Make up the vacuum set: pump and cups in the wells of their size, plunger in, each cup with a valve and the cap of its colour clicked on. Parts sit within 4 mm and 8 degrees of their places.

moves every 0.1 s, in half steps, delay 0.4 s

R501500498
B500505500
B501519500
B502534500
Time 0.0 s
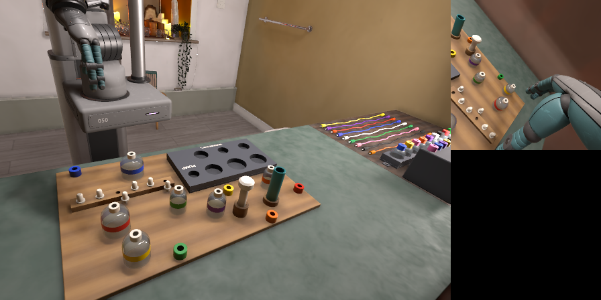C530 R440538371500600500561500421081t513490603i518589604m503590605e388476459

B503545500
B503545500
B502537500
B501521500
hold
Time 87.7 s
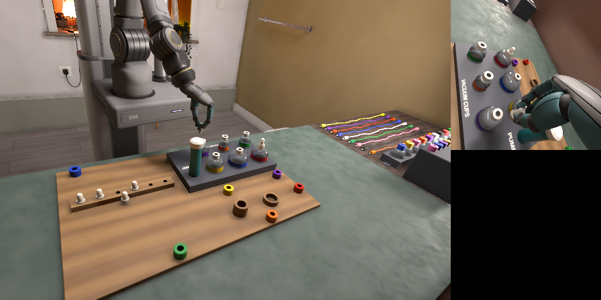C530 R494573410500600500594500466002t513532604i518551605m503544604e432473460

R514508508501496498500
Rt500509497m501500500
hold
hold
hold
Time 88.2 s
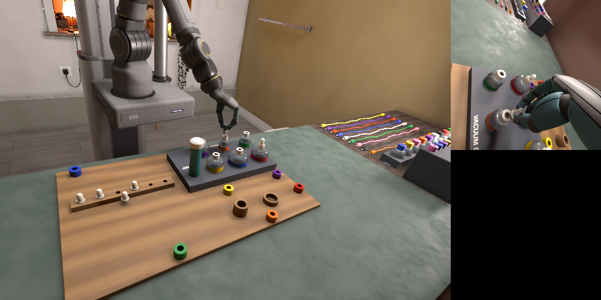C530 R510578422499600499597501477002t513532604i518551605m503544604e441474457

R498500499501500496500
R496502501500500492500
R494506498499500489500
R495510497
R497514497
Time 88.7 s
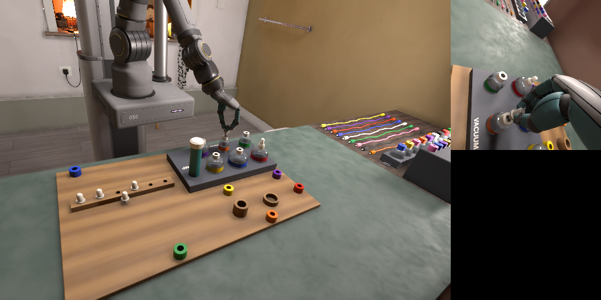C530 R511579422500600499598500478003t512532604i518551605m504544605e441475456

R499514498
R501516498
R501514498
R501512498
hold
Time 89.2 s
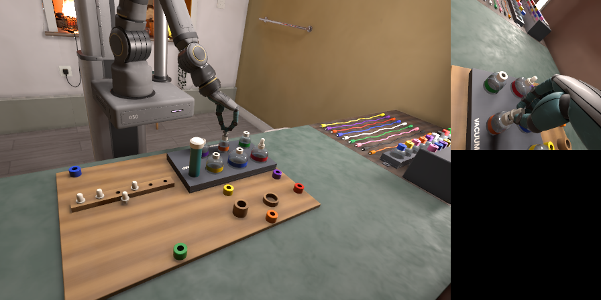C530 R510580422505600499597495478003t512532604i518551605m504544605e441475456

hold
hold
R498500499
hold
Rt501508497i500492497m500499500
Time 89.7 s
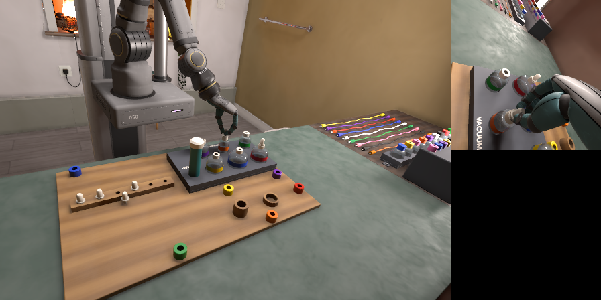C530 R510583422505600499597495478003t512532604i518551605m504544605e443475454

Rt500503499i500497499
Rt500499500i500501500m500501500
Rt500499500
Rt500498500i499502500m500503500
Rt500498500i500502500m500503500
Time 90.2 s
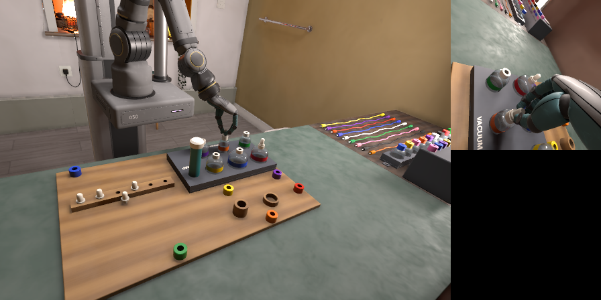C530 R510583422505600499597495478003t512532604i518551605m504544605e443475454

Rt500495500i500504500m500506500
Rt500491500i500508500m500511500
Ri500506500
Ri500502500
hold
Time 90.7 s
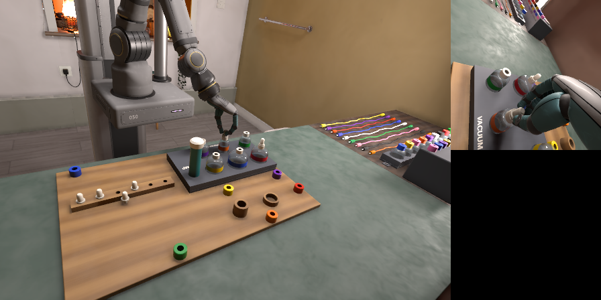C530 R510583422505600499597495478008t512530604i518553605m504547605e443475454

hold
R501498498t501499500
R499480498
R495456497500502500500
R472438482500506500500
R441434466502514501500
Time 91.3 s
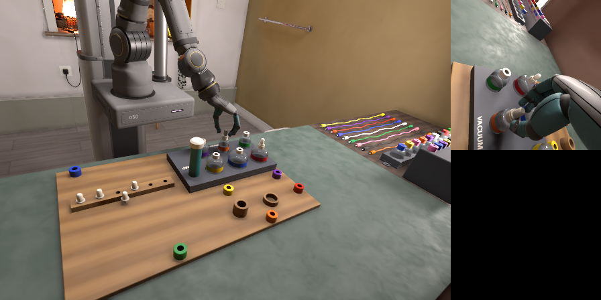C530 R510583422505600499597495478024t512521604i518558605m504557605e443475454

R411450444501520502500
R394470431501524502500
R388492421501526502500
R388508415501528502500
R391520410501528504500
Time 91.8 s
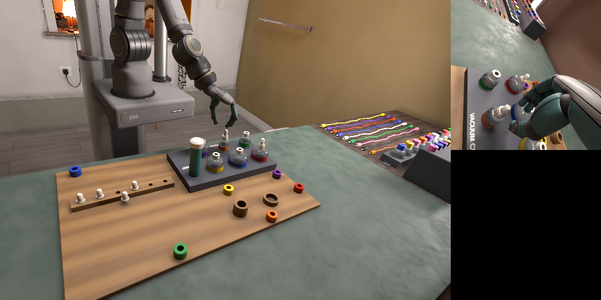C530 R505574419505600499597495474024t513521604i518558605m504557605e436473458

R397528403501528504500
R404534399501528504500
R409540396501528502500
R414546393501528502500
R419550392499528504500
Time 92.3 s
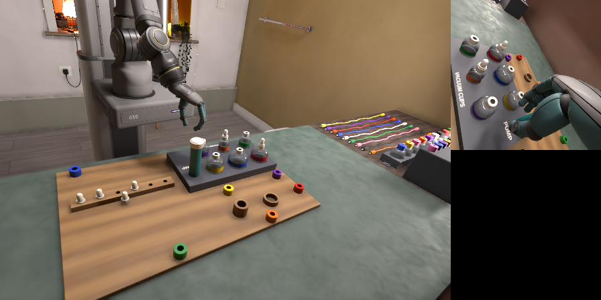C530 R484573403503600499591497458024t513521604i518558605m504557605e429473461

R427556392499526504500
R435560394499524504500
R448562412499520502500
R462560432499514502500
R480546460
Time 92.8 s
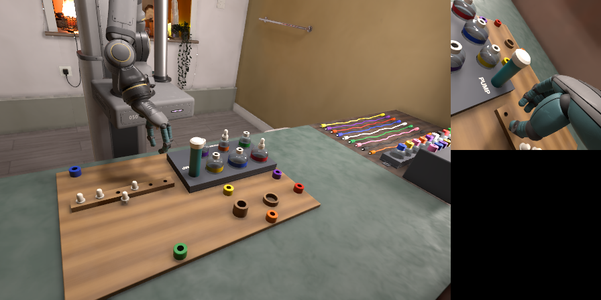C530 R467581383501600500581499441024t513521604i518558605m504557605e435475448

hold
hold
R499502498500502500500
hold
hold
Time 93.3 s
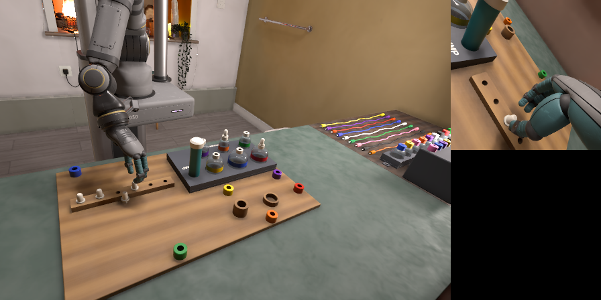C530 R459592369500600500574500433024t513521604i518558605m504557605e441483432

R500510500
R501520498
R501526498
R501524498
hold
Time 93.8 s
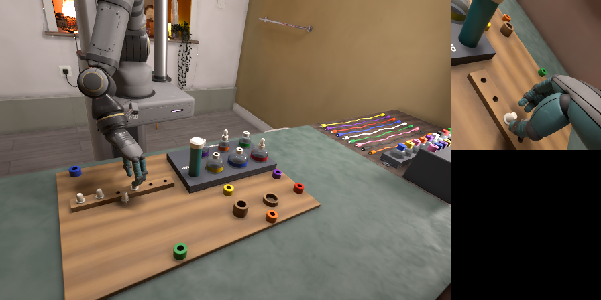C530 R458593368500600500574500432024t513521604i518558605m504557605e442484431

R500508500
hold
hold
hold
Rt500504500i500495500m500496500
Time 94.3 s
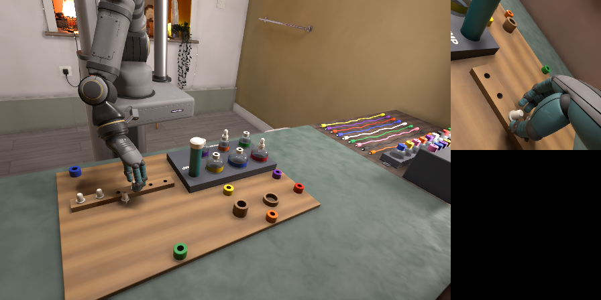C530 R458597368500600500574500432024t513521604i518558605m504557605e442486428

hold
Rt500504500i500495500
Rt500504500i500495500m500496500
Ri500495500m500496500
Rt500503500i500495500
Rt500503500i500494500m500496500
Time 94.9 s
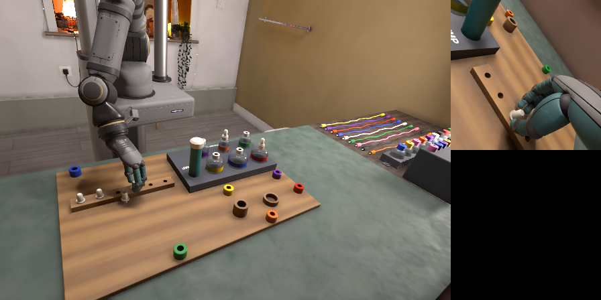C530 R458598368500600500574500432018t513524604i518554605m504554605e443487428

Rt500504500i500494500m500496500
Rt500499500i500498499m500496500
Ri500500499m500496500
Rm500496500
Rm500496500
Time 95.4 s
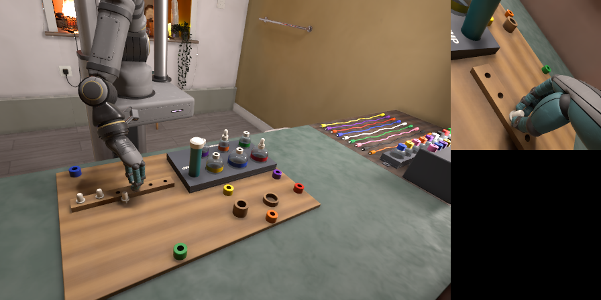C530 R458598368500600500574500432009t513527604i518548606m504549605e443487428

Rt500503500i500498500m500501500
Rt500508498i499496499m500500499
Rt500507498
Ri499496498
R501486498t501506498i500495498
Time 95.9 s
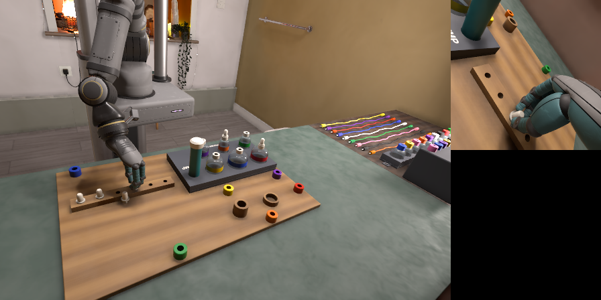C530 R458598368500600500574500432008t513526604i518548605m504544605e443487428

R502460499i500494498m500498499
R519432499500496500500
R550410499500490500500
R581404500500484500500t501507499
R609410504500480500500
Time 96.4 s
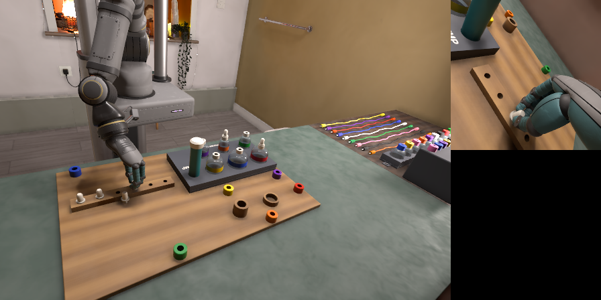C530 R458597368500600500574500432005t512528604i518547605m504545605e442487428

R623422511500476500500t501508498i499494498
R633434522500472500500i499493498
R635444535500470500500m500498499
R636452548500468500500i500492497
R632460563500468500500t502508498
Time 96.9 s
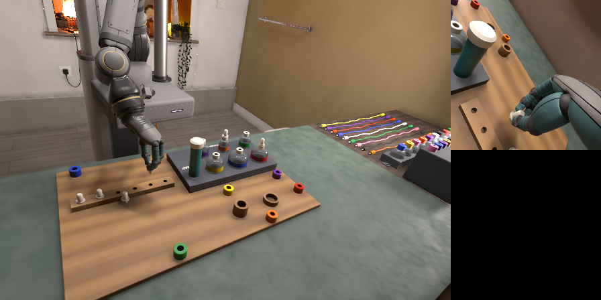C530 R471580368500600500579500439005t512529604i518547605m504545604e442481438

R627470576500468500500
R617480590501468498500t502509497e523496531
R610490603501468498500
R597506610501470498500t502510497
R586524615500470500500
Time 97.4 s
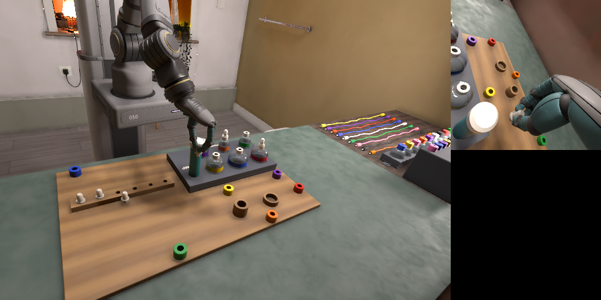C530 R497570376499600500590501456004t512529604i518546605m504544604e446479443

R567540600500476500500i499492497
R544554576500482500500
R523552545
R509536521
hold
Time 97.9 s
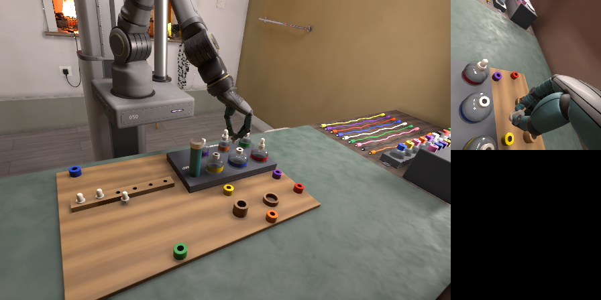C530 R517571397500600500597500476004t512529604i519546605m504544604e450479449

R499506502
hold
hold
hold
R501500498
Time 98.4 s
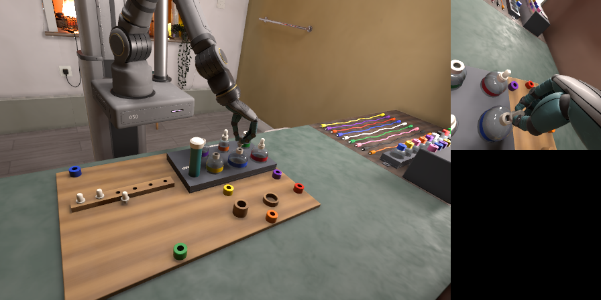C530 R522578405500600500598500482004t512529604i519546605m504544604e453480448

R502502499
R504506499
R502510499
R501514498
R498516499
R498516499
R500516500t503509497i498491496m500499500
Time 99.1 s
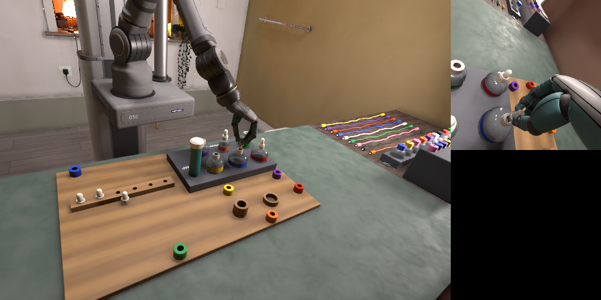C530 R522579405500600500598500482004t512529604i519546605m504544604e453480448

hold
hold
hold
hold
Rt502506498i500495498
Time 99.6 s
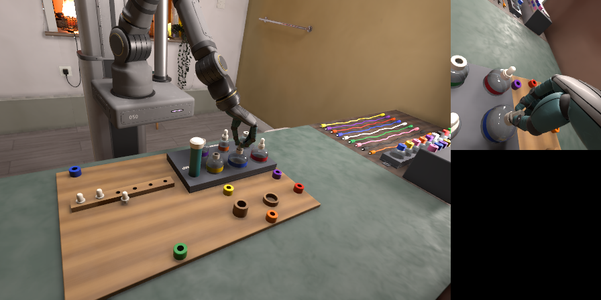C530 R522582405500600500598500482004t513529604i518546605m504544604e454481446

Rt500501500i500499500
Rt500499500i500501500m500501500
Rt500498500i500501500m500502500
Rt500498500i500502500m500503500
Rt500498500i500503500m500504500
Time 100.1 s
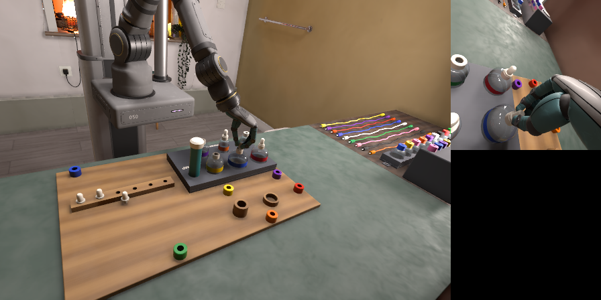C530 R522582405500600500598500482004t513529604i518547605m504544604e455482446

Rt500493500i500509500m500511501
Ri500509500m500511501
Rt500496500
hold
hold
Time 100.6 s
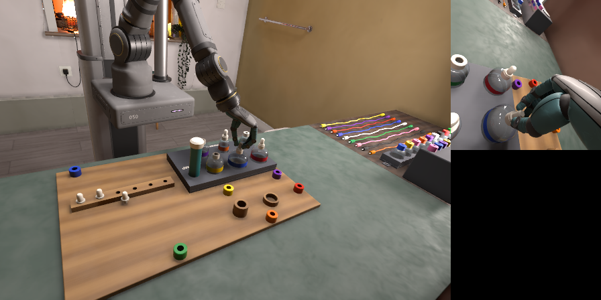C530 R522583405500600500598500482010t513526604i518550605m504547604e455482446

Rm500501500
R499490498
R497468497
R488440491500502500500
R468416479500506500500
R446408463500510500500
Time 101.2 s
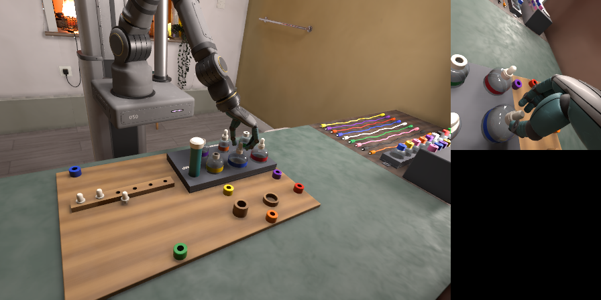C530 R522582405500600500598500482025t513521604i518558605m504558605e455482446

R420420444500516500500
R400444431502520501500
R388470423502524501500
R383490418502524501500
R381508417500524500500
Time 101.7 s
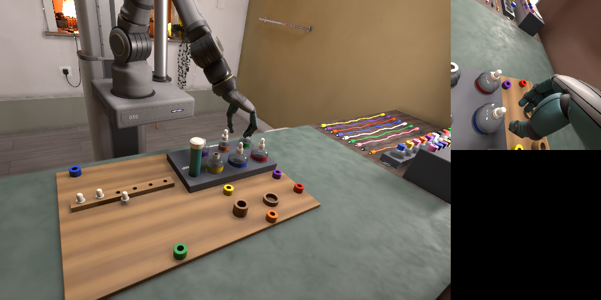C530 R517570401500600499598500479025t513521604i518558605m504558605e449478450

R381520417500524500500
R383532418500524500500
R384540420500524500500
R386548421499524502500
R390556424499522502500e515524444
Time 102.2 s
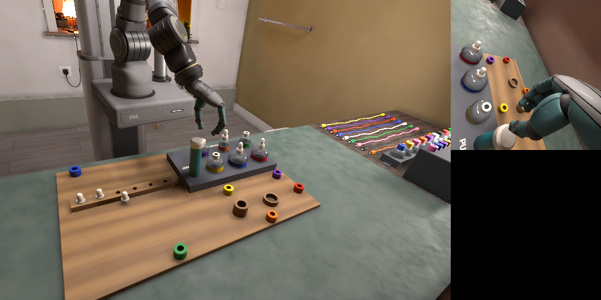C530 R496565386500600500593500464025t513521604i518558605m504558605e441475451

R391564426499522502500
R396574430500520500500
R406584434498520499500
R420588444498516499500
R442584460498512499500
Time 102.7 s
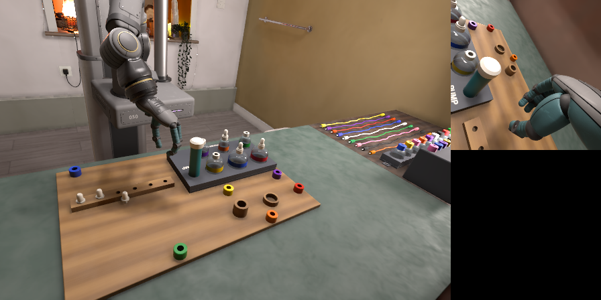C530 R474574371500600500586500450025t513521604i518558605m504558605e441478443

R463570476500508500500
R481544487
hold
hold
hold
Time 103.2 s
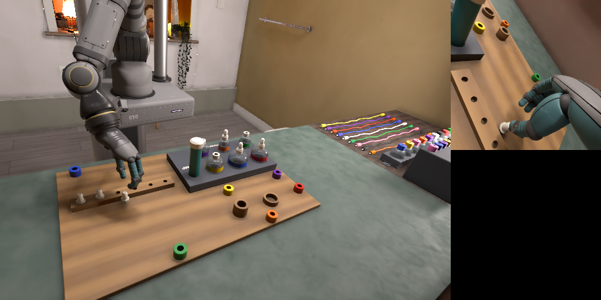C530 R458590360500600500580500440025t513521604i518558605m504558605e442486428

R500500500
hold
R500504500
R499512502
R499520502
R499524502
R500522500
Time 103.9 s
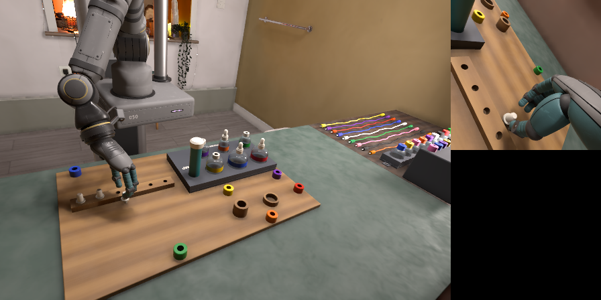C530 R456594359500600500579500439025t513521604i518558605m504558605e442490424

hold
hold
R500502500
hold
hold
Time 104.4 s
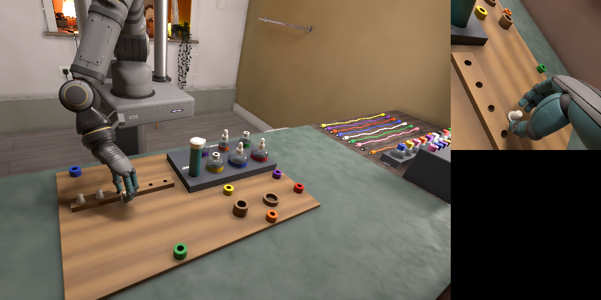C530 R456598359500600500579500439025t513521604i518558605m504558605e443491422

Rt500504500i500495500m500495500
Rt500505500i500494500
Ri500494500m500495500
Rt500504500i500494500m500495500
Rt500504500i500494500m500495500
Rt500504500i500494500m500495500
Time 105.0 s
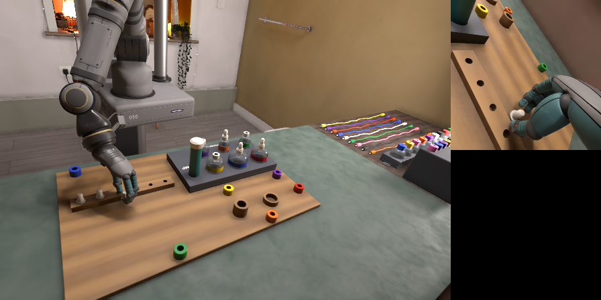C530 R456598359500600500579500439022t513522604i518556606m504556605e443492422

Rt500504500i500494500m500494500
Rt500499500i500498500m500494500
Rt500499500i500499499m500494500
Rt500504499i500495498m500499499
Rt501510498i500493498
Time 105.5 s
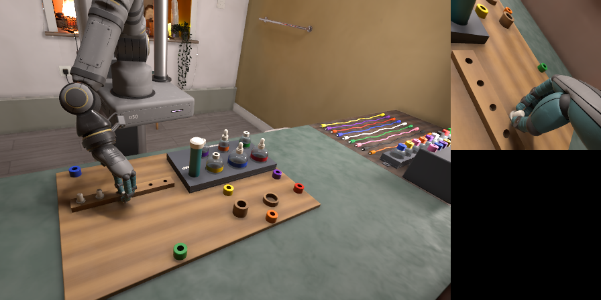C530 R456598359500600500579500439008t513528605i518548606m504549606e443492422

Rt501512497
R502490501t501510497m500499499
R507470504i499493498m500497499
R517444513500498500500m500496498
R539420527500494500500
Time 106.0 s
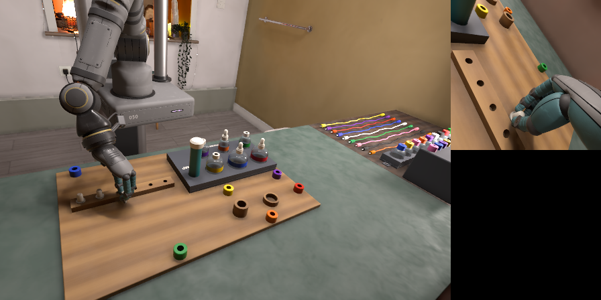C530 R456598359500600500579500439005t513528605i518546606m504546605e443492422

R557408542500490500500i499493497
R571402552500486500500
R580404558500484500500t502510497i499492497
R585406561500484500500t502511497
R591412565500484500500
